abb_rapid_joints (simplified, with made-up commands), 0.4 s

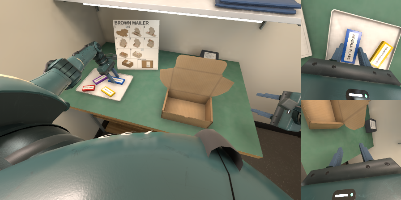R joints 62 74 -77 118 62 -33 -54, 502 -236 197, 63 43 -64, 67 10 73, 51. L joints 55 40 -37 25 75 -84 -110, 529 473 25, 5 -36 -93, -99 -12 0, 44. Torso joints 449. Base. Head 24 53. Camera 97 30 568, 54 24 -80, 41 -91 0
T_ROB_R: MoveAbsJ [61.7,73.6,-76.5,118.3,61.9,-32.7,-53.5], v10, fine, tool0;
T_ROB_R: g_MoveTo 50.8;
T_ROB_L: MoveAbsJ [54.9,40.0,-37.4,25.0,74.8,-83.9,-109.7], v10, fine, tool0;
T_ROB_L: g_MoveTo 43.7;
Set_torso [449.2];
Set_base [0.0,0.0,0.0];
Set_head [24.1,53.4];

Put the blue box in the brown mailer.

T_ROB_R: MoveAbsJ [61.7,73.6,-76.5,118.2,62.0,-32.7,-53.6], v10, fine, tool0;
T_ROB_L: MoveAbsJ [47.8,48.2,-33.8,49.8,77.2,-88.6,-91.7], v300, fine, tool0;
T_ROB_L: g_MoveTo 33.7;
Set_base [0.0,-0.1,0.0];
